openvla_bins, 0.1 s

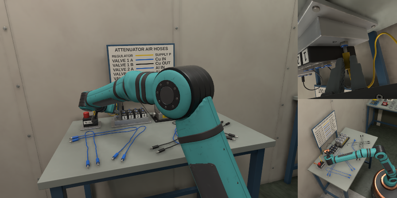R -198 77 1008, 41 29 86, -89 -7 44, 11. Camera 380, -4 -97 -24

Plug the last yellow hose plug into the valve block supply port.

128 132 129 128 128 128 0
